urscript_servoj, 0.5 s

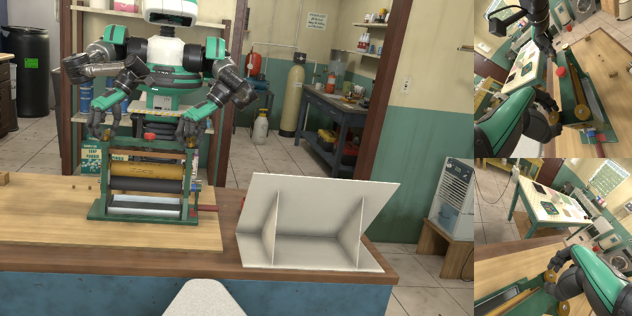R joints 77 17 -69 70 33 -105 91, 608 -128 279, 1 0 -100, 62 -79 1, 24, tips 14 27 124, 23 65 125, 6 66 125, -10 41 66, -21 39 59. L joints 67 21 -39 57 75 -85 -48, 605 122 277, 0 0 -100, -33 94 0, 23, tips 16 -27 124, 24 -65 125, 6 -66 125, -10 -41 66, -21 -39 60. Torso joints 427. Base. Camera 1789 88 630, -94 14 -31, 11 99 12
servoj([1.3432, 0.2931, -1.1960, 1.2131, 0.5786, -1.8288, 1.5947]) # right
rq_move(192) # right
set_thumb([0.014, 0.027, 0.124]) # right
set_index([0.023, 0.065, 0.125]) # right
set_middle([0.006, 0.066, 0.125]) # right
set_ring([-0.010, 0.041, 0.066]) # right
set_little([-0.021, 0.039, 0.059]) # right
servoj([1.1682, 0.3612, -0.6772, 1.0011, 1.3092, -1.4795, -0.8463]) # left
rq_move(194) # left
set_thumb([0.016, -0.027, 0.124]) # left
set_index([0.024, -0.065, 0.125]) # left
set_middle([0.006, -0.066, 0.125]) # left
set_ring([-0.010, -0.041, 0.066]) # left
set_little([-0.021, -0.039, 0.060]) # left
set_torso([0.427])
set_base([0.000, 0.000, 0.0000])

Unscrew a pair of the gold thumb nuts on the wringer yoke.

servoj([1.3513, 0.2434, -1.1918, 1.1383, 0.5629, -1.8788, 1.6570]) # right
rq_move(243) # right
set_thumb([0.017, 0.047, 0.118]) # right
set_index([0.022, 0.056, 0.123]) # right
set_middle([0.006, 0.056, 0.121]) # right
set_ring([-0.010, 0.041, 0.061]) # right
set_little([-0.021, 0.039, 0.054]) # right
servoj([1.2063, 0.3267, -0.6792, 0.9082, 1.3416, -1.5253, -0.9759]) # left
rq_move(244) # left
set_thumb([0.016, -0.039, 0.122]) # left
set_index([0.023, -0.058, 0.123]) # left
set_middle([0.006, -0.062, 0.124]) # left
set_ring([-0.010, -0.041, 0.061]) # left
set_little([-0.020, -0.039, 0.056]) # left
